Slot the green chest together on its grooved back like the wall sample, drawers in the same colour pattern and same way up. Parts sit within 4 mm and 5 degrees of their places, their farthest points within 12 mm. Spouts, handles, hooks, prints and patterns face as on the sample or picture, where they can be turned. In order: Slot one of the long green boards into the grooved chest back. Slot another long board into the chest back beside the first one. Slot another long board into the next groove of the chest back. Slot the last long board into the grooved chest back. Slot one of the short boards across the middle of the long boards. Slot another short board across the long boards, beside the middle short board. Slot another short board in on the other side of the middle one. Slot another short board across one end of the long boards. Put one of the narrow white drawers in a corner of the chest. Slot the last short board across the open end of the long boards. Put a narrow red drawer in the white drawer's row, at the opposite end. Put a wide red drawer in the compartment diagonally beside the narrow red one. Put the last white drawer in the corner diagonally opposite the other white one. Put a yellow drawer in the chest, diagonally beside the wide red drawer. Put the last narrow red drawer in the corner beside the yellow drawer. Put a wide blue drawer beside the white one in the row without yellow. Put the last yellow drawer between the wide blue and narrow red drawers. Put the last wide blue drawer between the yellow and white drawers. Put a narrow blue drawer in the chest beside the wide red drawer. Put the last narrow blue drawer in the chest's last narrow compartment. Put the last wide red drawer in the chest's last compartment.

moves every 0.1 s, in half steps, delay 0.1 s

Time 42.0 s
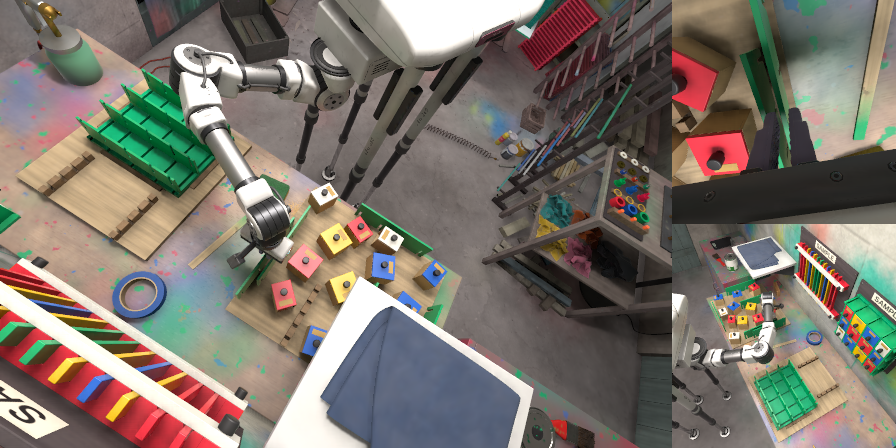C566 R501694303501600500414501551012e454635381

R500526500
R500530500
R500528500
R498520499500500500488
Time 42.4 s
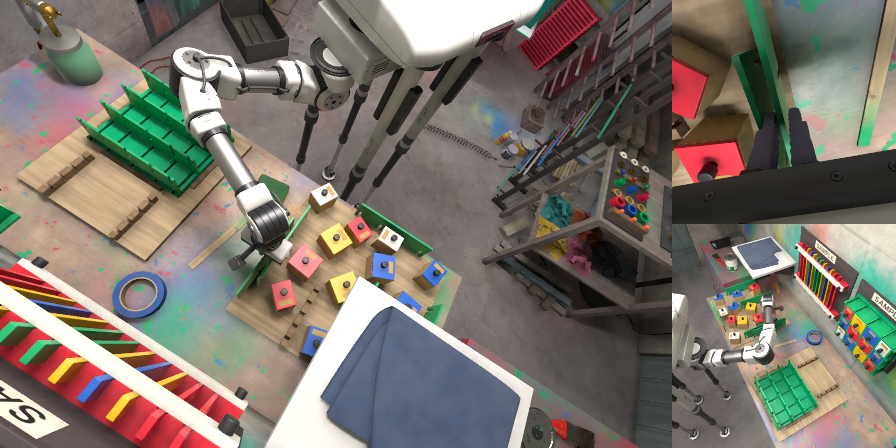C566 R501700303501600500414501551012e454638381

R500512500
R500508500
hold
hold
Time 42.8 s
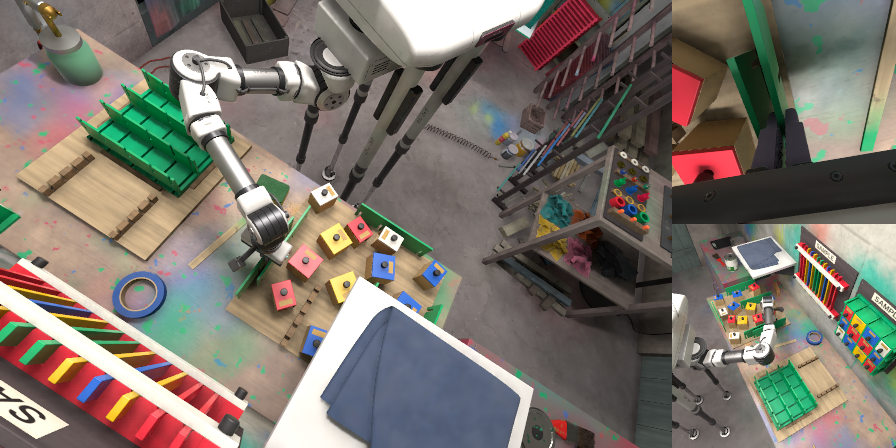C566 R501702303501600500414501551005e453639381

hold
R500490500
R500476500
R498456503
R491446511
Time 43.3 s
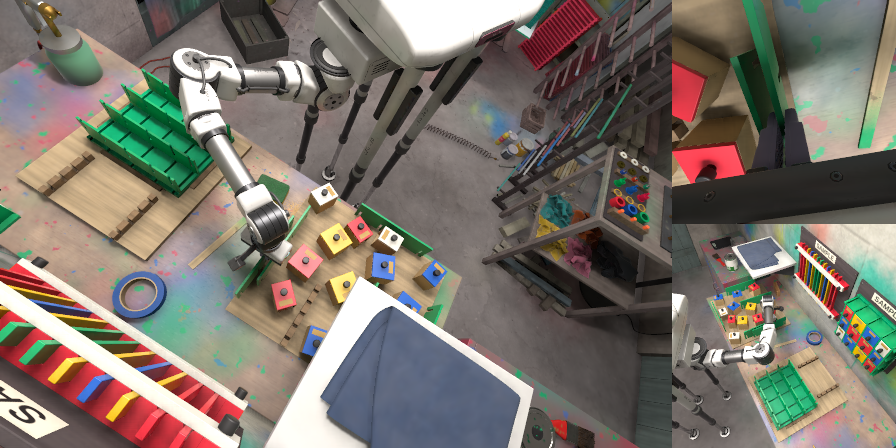C566 R501699303501600500414501551005e454638381

R470444531
R450448554
R432452572
R426456579
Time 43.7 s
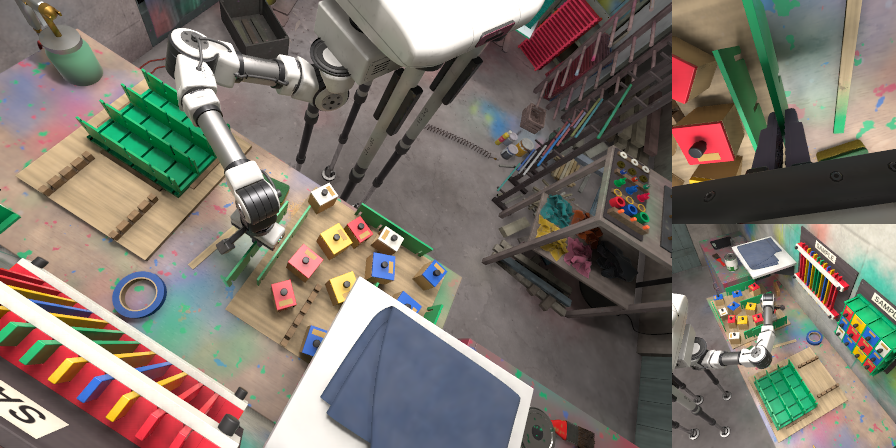C566 R494688310501600499414501551005e452633389

R423460584e477498602
R423462584
R420464585
R420464585
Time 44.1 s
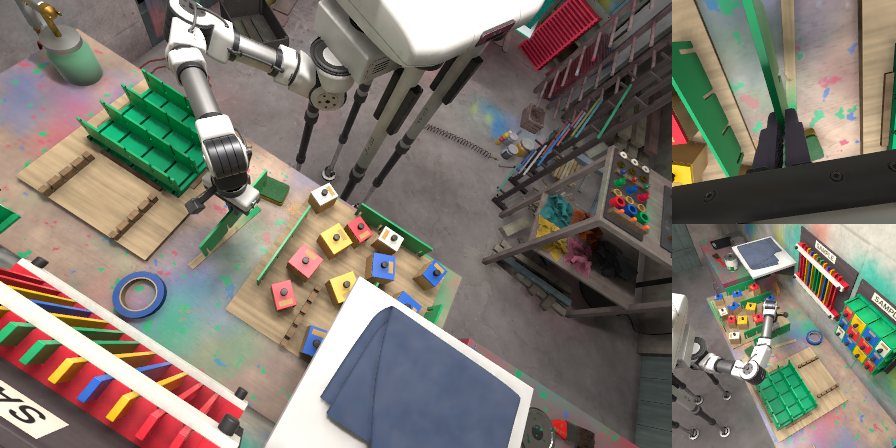C566 R478680327501600499414501551005e448632409

R420468585
R420472585
R419478587
R418484589
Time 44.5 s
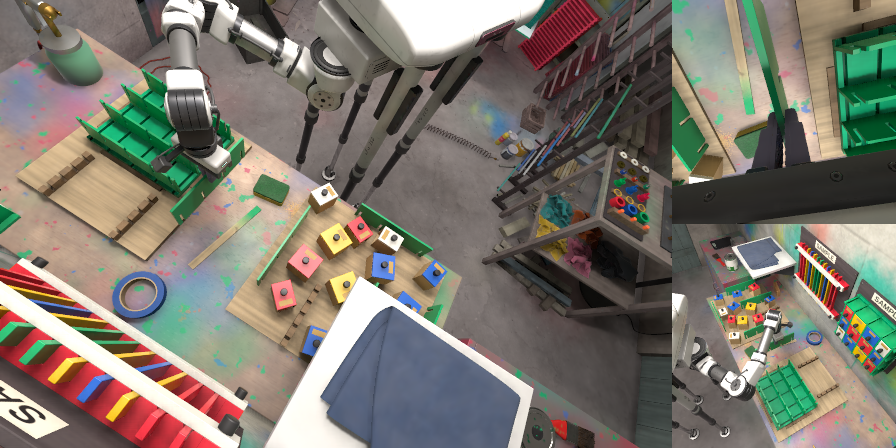C566 R462674343501600499414501551005e447633429

R417490590e512528586
R417494590e523510583
R418496589e533494582
R420498590e532494572
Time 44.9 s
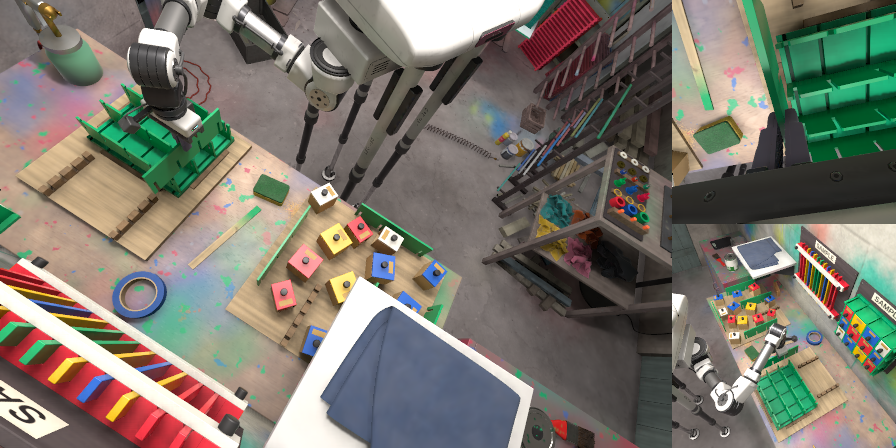C566 R445672361501600499414501551005e450636447

R420500590e525512564
R419502587500498500500e528504558
R424506583e533488550
R434508573e528490540
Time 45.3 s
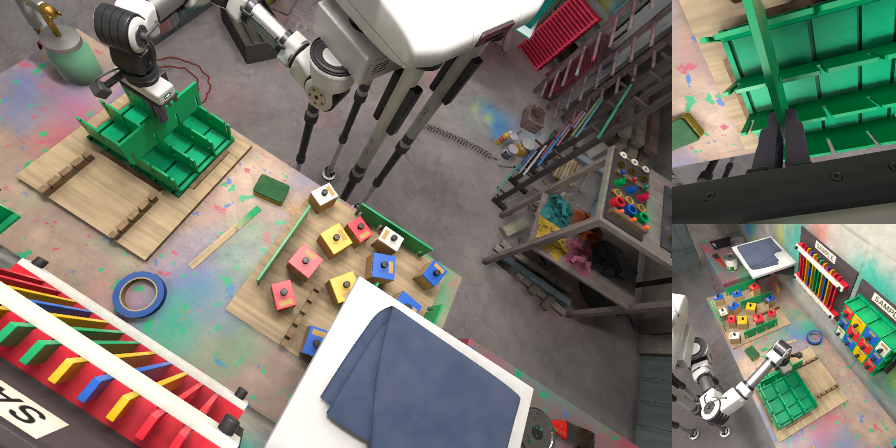C566 R429672378501600499413501550005e456637461

R453512552
R472516528
R489510510
R498504503
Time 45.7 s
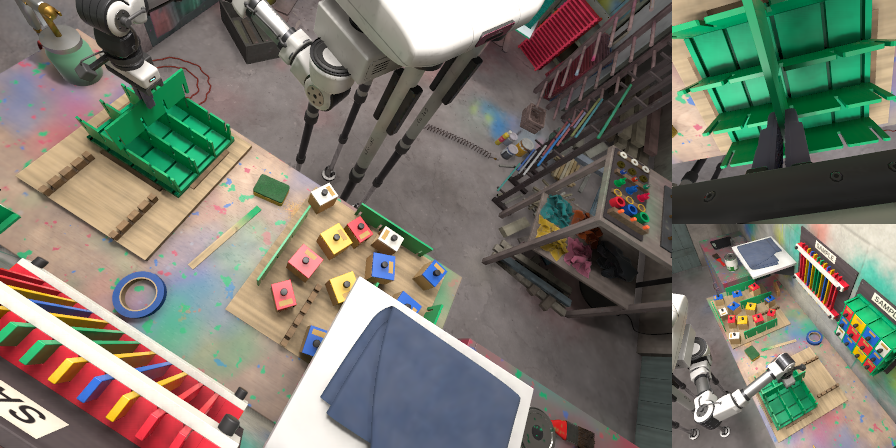C566 R420675387501600499413501550005e460636467

hold
R500500500
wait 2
R500510500
R497520501499500502500
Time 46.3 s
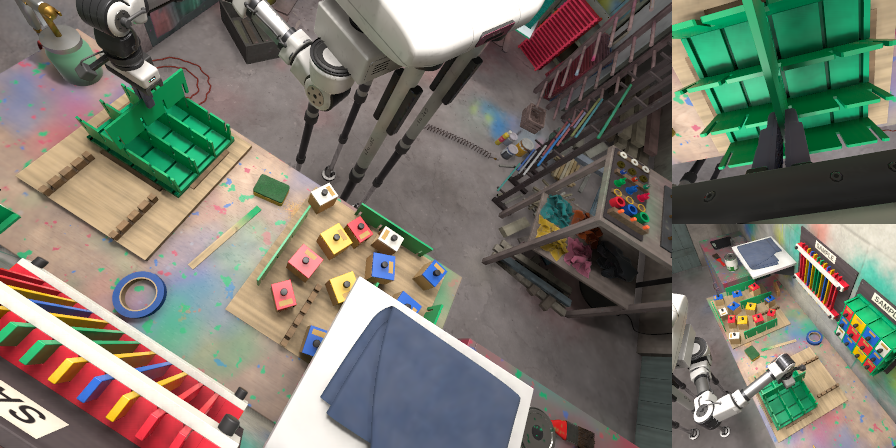C566 R420675388500600499413501550005e460637467

R497524501
R499520502
R500524500
R500534500
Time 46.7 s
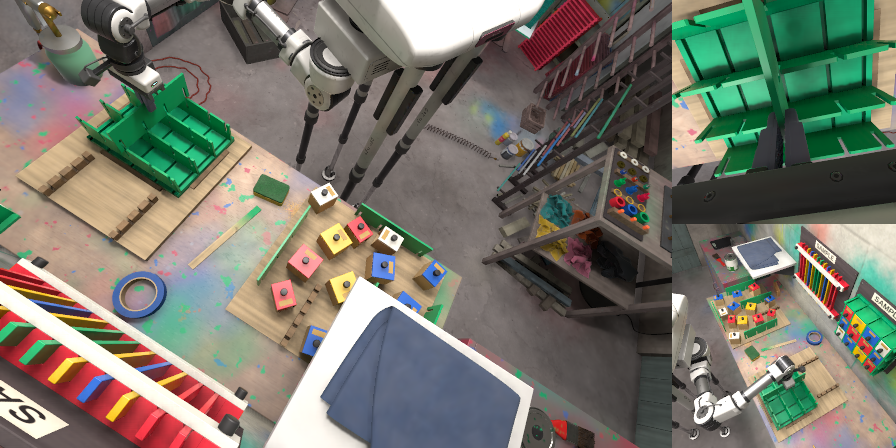C566 R420679388500600498413501550005e460639468

R499546497
R499548497
R499548497
R499550497
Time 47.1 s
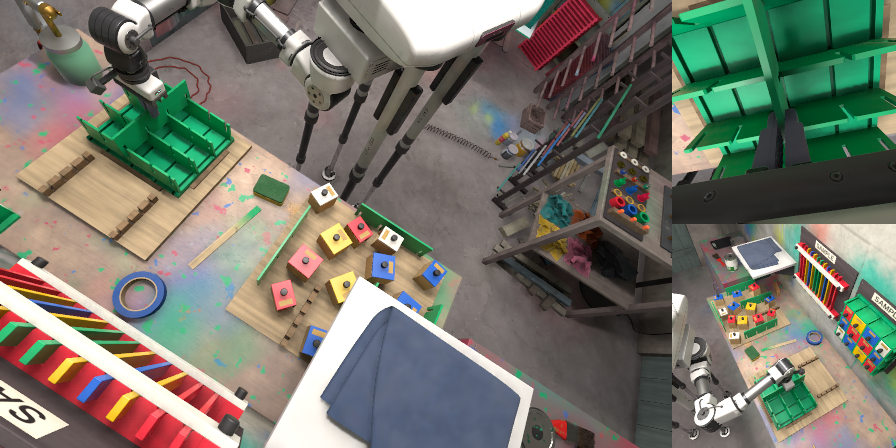C566 R420685388500600499413500550005e460641468

R500536500
hold
hold
hold
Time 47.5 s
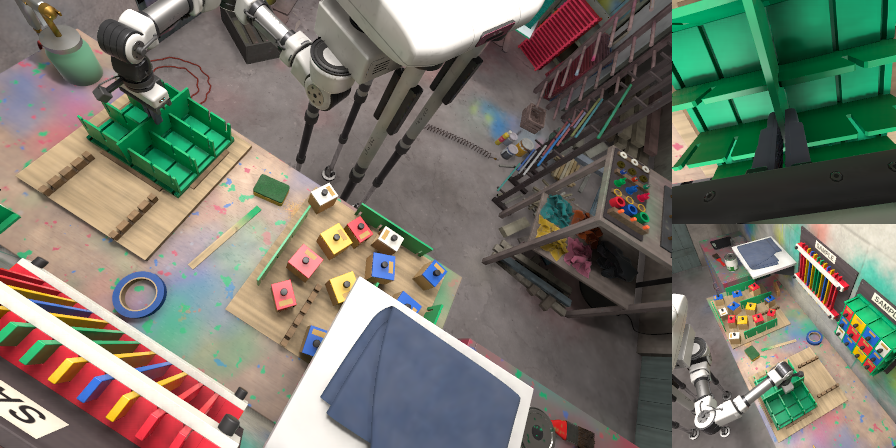C566 R420691388499600498413501550005e460645470

hold
R499512497
R499522497
R499540497
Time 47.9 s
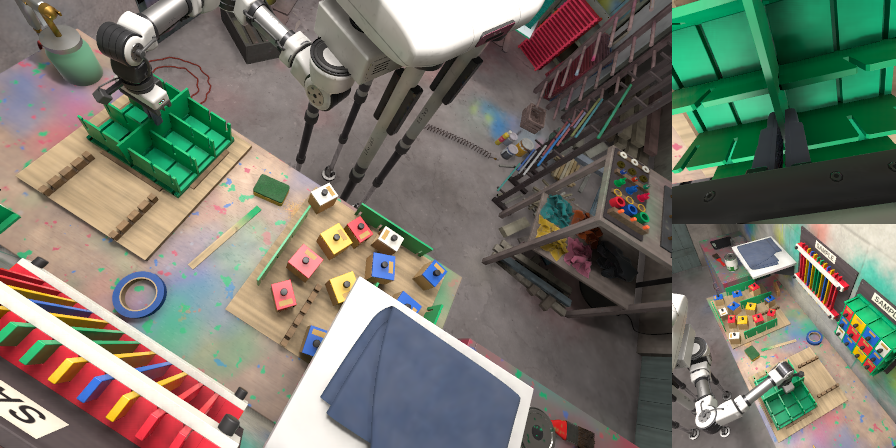C566 R420692388500600499413500550005e459645469

R498558499
R498570499
R498576499
R495504497501500498500
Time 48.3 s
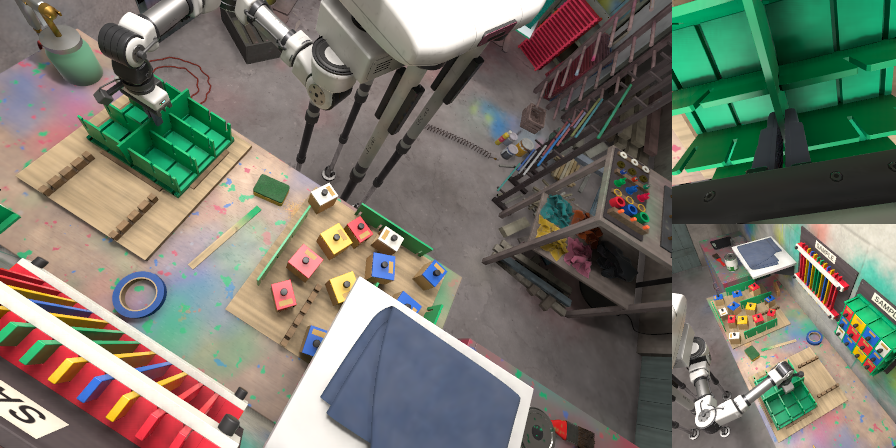C566 R420693388499600498413500550005e459645469

R495470497
hold
R494460499500500500500
hold
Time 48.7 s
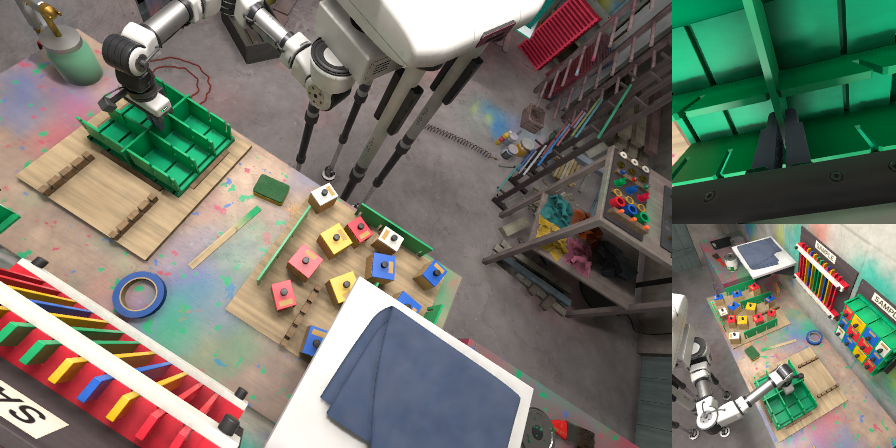C566 R420698388500600499413501550005e459648470

hold
hold
hold
R500482500
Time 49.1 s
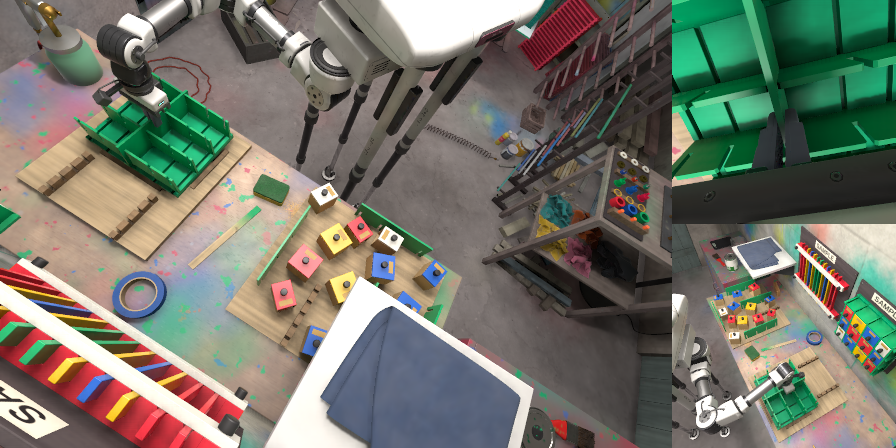C566 R419693387500600498413501550005e459645470

R500470500503500499515
R502470501
R502480501
hold
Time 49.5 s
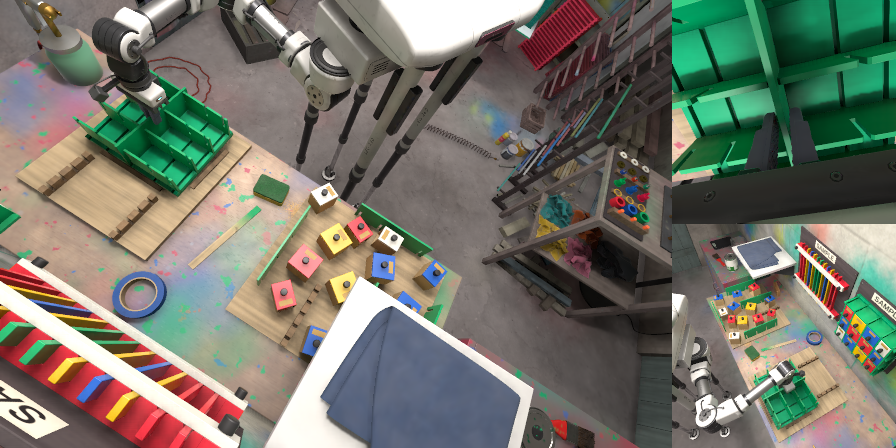C566 R419689388500600499413500550020e459643469

hold
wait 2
R500500500
hold
hold
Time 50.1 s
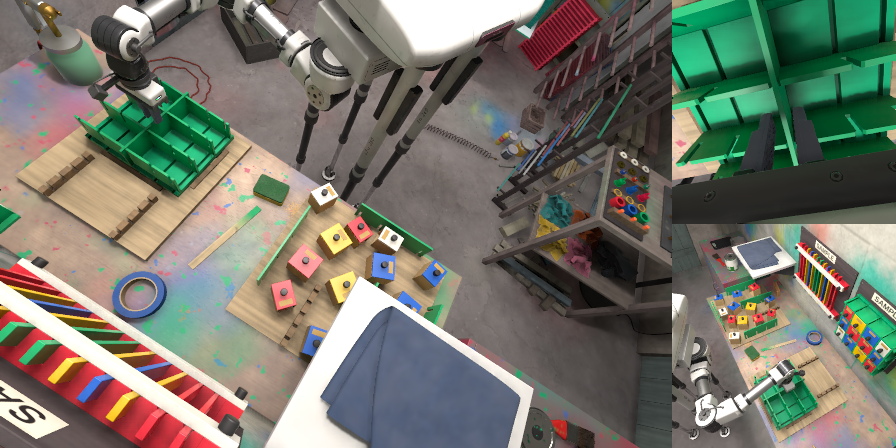C566 R419688387500600499413500550020e459642469

R500492500
R500482500
R500466500
R500458500
R496464500
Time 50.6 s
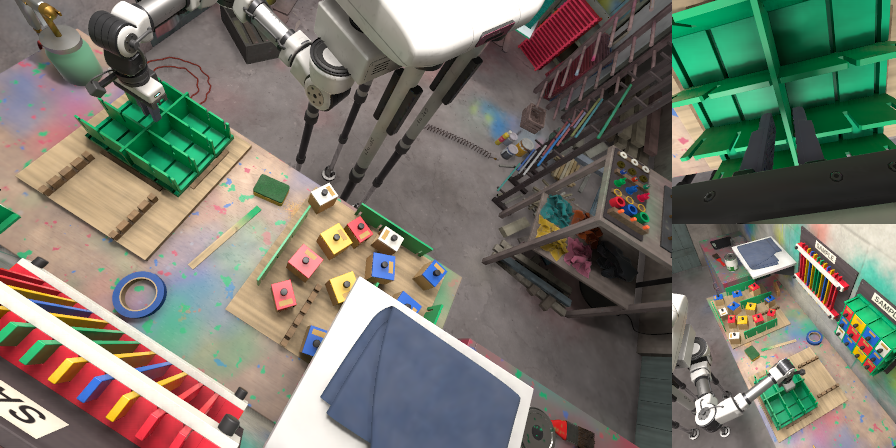C566 R419685388500600499413500550020e460641468

R493478500
hold
hold
R500500500
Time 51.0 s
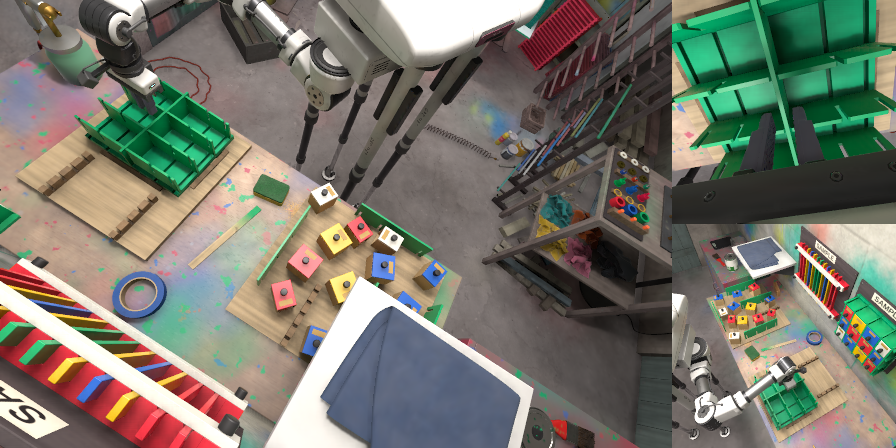C566 R418680388500600499413500550020e460638467

R500500500502500501480
hold
hold
hold
hold
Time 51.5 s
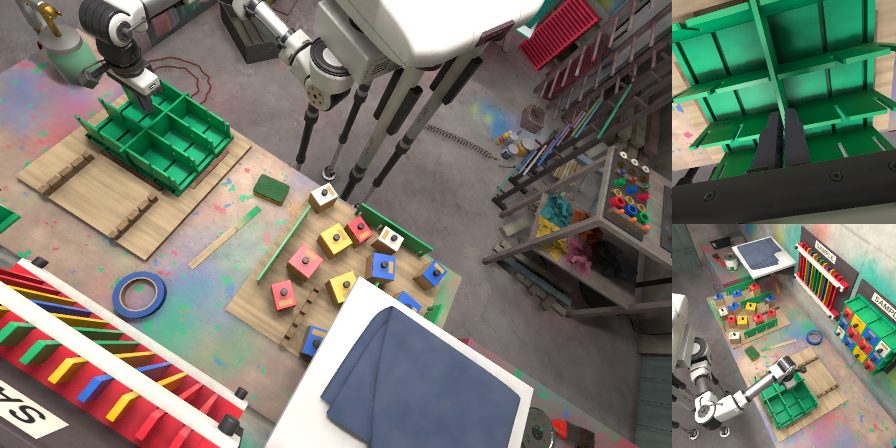C566 R418679388499600500413500550000e460638467

hold
R500504500
R500512500
R500524500
R500530500
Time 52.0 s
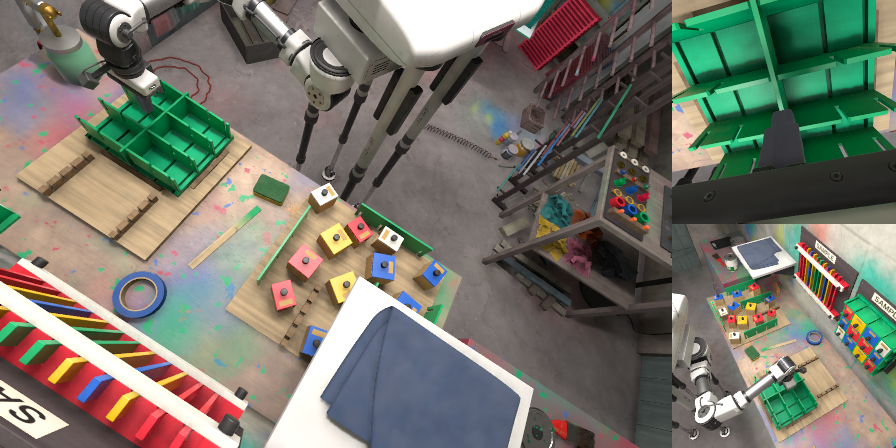C566 R418680388499600500413500550000e460638467

R500532500
R500528500
R500520500
hold
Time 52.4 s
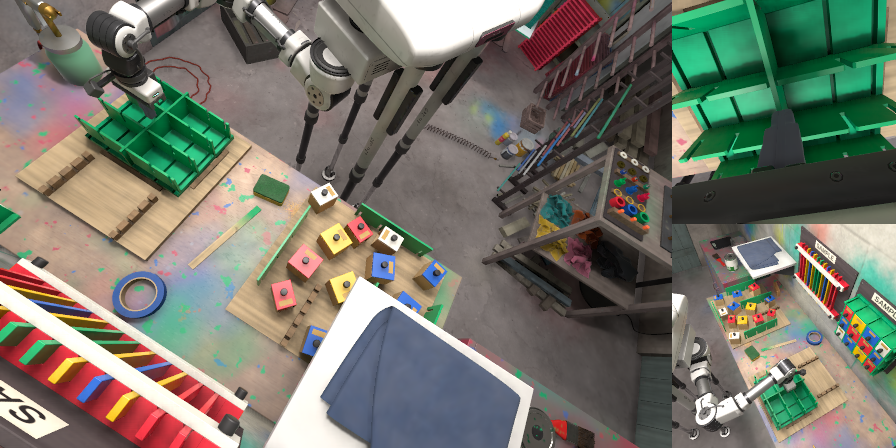C566 R418686387499600500413500550000e459641468

hold
hold
R500506500
R500510500
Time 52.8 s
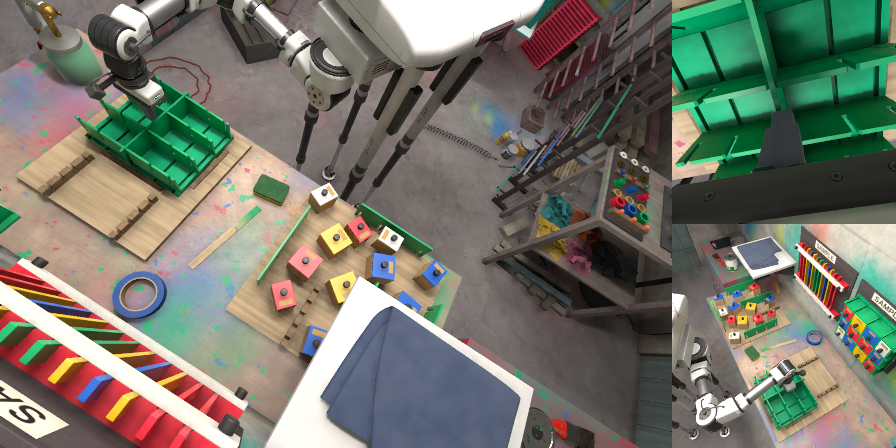C566 R418687387499600500413500550000e459642468

R500514500
R500512500
R500510500
hold
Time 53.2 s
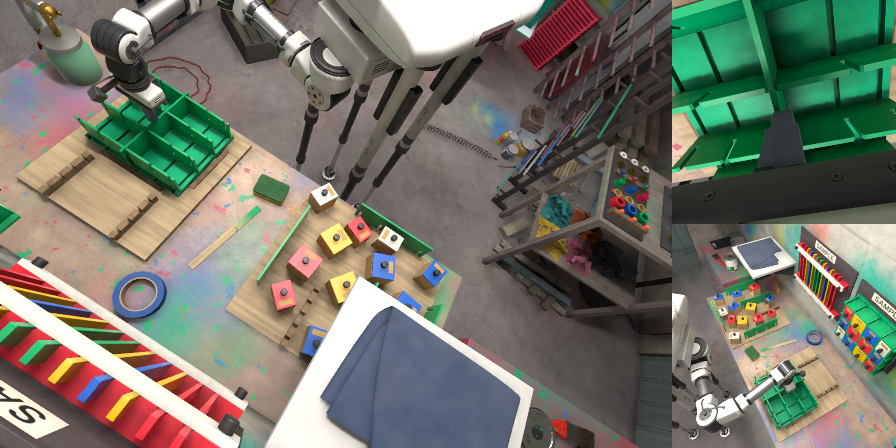C566 R418690387499600500413500550000e459643468

hold
R500492500
R500480500
R500472500
R502472501
